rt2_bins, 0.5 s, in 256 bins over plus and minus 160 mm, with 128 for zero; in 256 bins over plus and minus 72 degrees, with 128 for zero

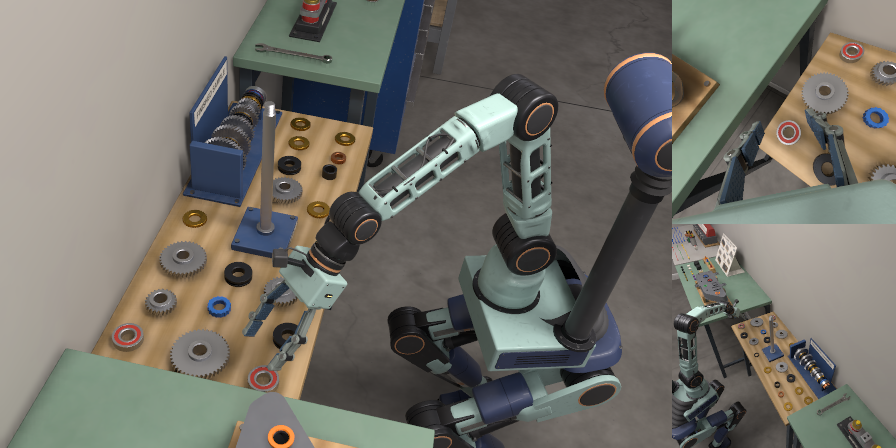R 577 233 112, 51 27 -82, 47 -88 1, 74. Base. Camera 639 1014 1136, -15 -72 -68, -99 12 9

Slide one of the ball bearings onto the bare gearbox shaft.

0 128 128 97 128 128 128 118 128 128 128
